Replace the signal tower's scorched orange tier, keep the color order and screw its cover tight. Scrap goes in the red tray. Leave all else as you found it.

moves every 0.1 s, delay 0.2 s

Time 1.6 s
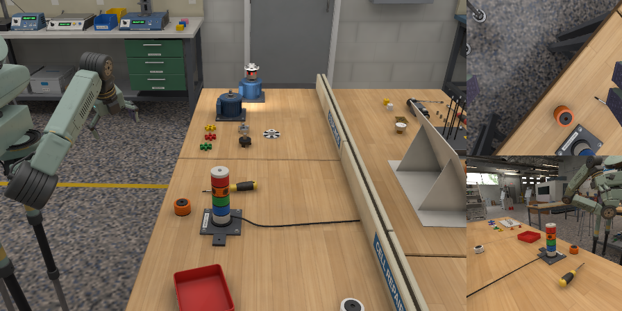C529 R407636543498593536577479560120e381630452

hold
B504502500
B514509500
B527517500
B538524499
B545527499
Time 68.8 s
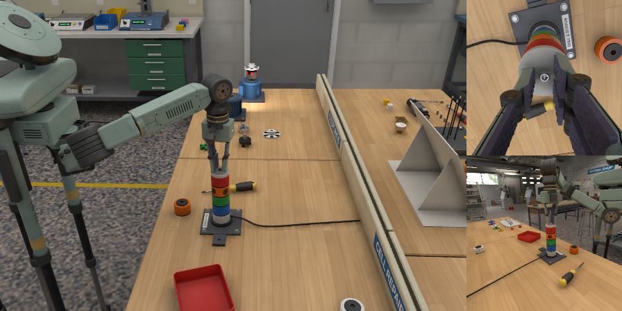C529 R490654514500600500406500534018e411615476

R500500499500500500481
R500500500
hold
hold
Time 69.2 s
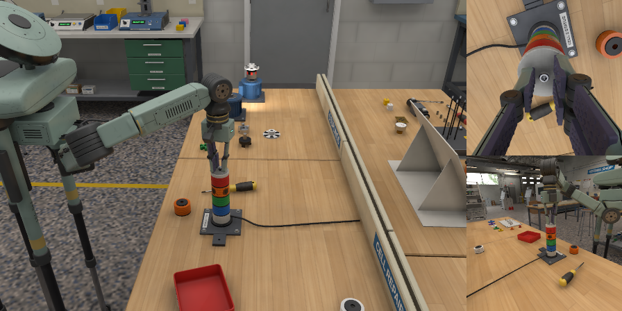C529 R490654514500600500406500535015e411615476

hold
hold
hold
hold
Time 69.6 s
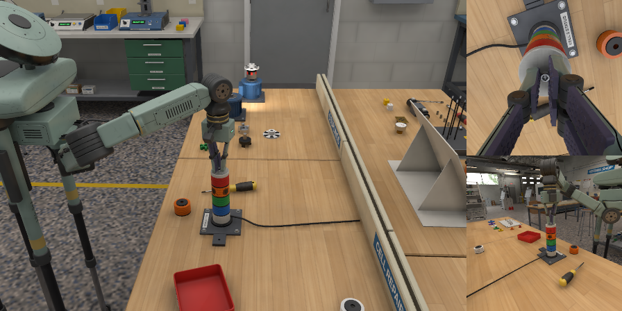C529 R490654514500600500406500535008e411615476

R499500500500496500500
R499500500500478500500
R499500500500460501500
R499499500500451501500
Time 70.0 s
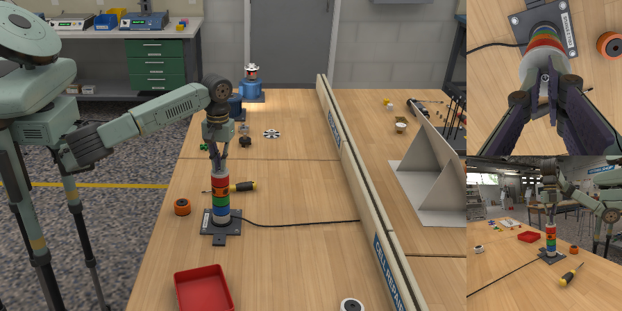C529 R490654514501600500402501522007e411616475

R499499500500450500500e509518495
R499500500500449500500
R499500500500449500500
R499500500500449500500
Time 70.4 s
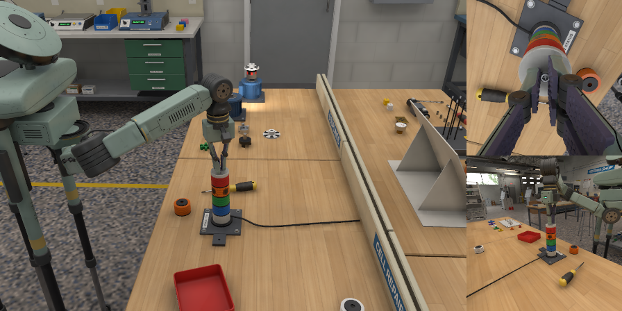C529 R490654514500600500413500450007e415623474

R499499500500448500500e502503500
R499499499500449500500
R499499499500450500500e501503499
R500499499500450500500e498496500
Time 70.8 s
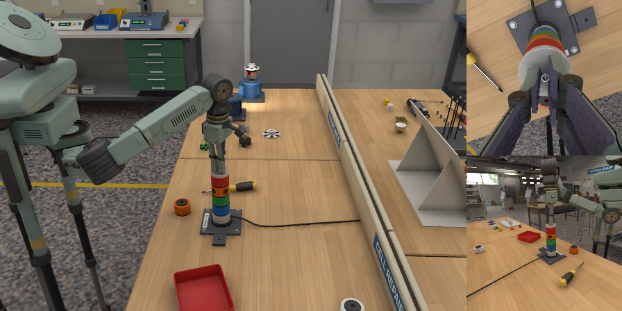C529 R490654514500600500474500404007e417627473

R500500499500449500500
R500500500500450500500e500500500
R500501500500450500500e499497501
R500499499500450500500
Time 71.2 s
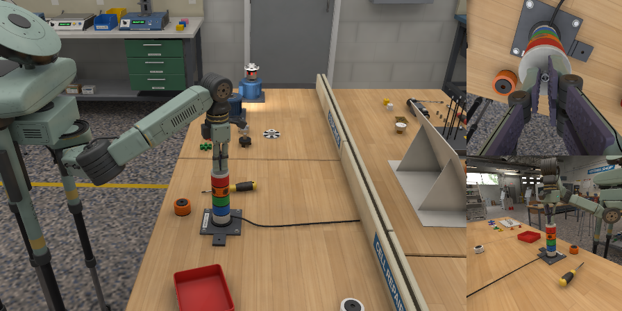C529 R490654514500600500548500412007e417627473

R500499499500449500500e499499500
R501501500500450500500
R500500500500453499540e500502499
R500500500500471500540
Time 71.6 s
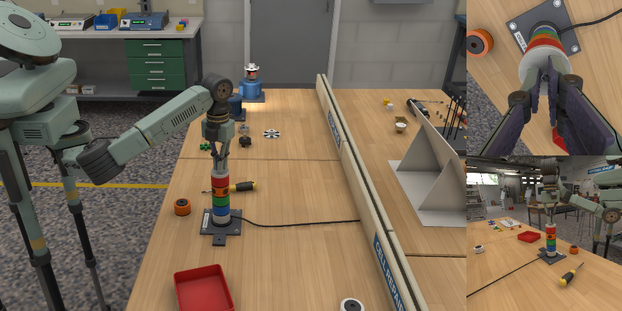C529 R490654514500600500595500469007e417627473

R500500500500490500540
R501500500500498500540
R501500500500500500540
R500500500500501500540
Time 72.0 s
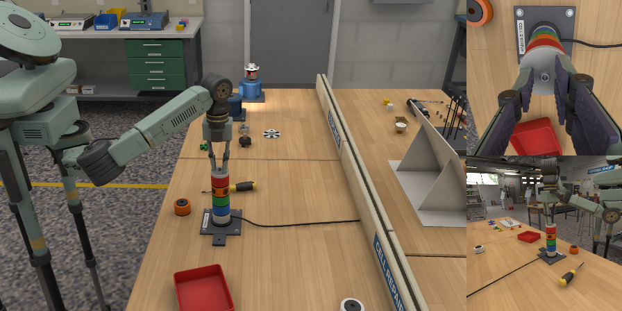C529 R490654514500600500600500495030e417627473

R500500500500501500540
R500500500500500500532
hold
hold
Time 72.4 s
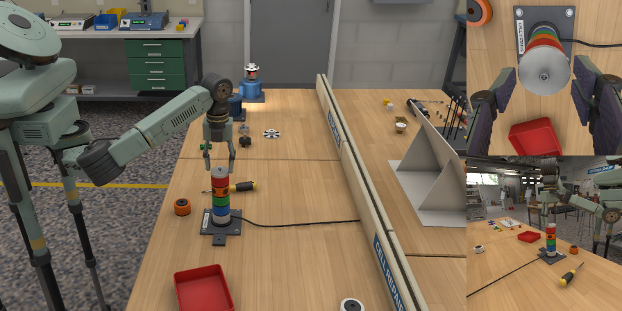C529 R490654514500600500600500495066e417627473

hold
hold
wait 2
R500500500500521500500
R500500500500543500500
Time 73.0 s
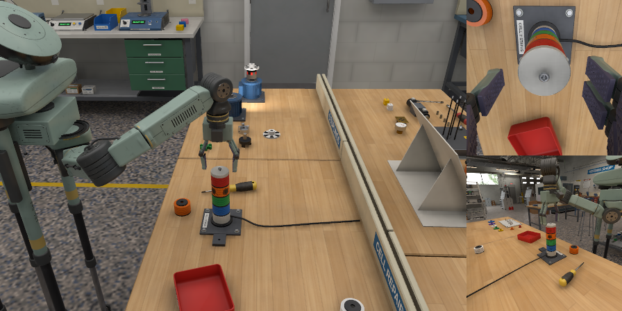C529 R490654514500600500600500495080e417627473

R499500500500549500500e491483503
R500500500500550500500
R500500500500551500500
R500500500500551500500
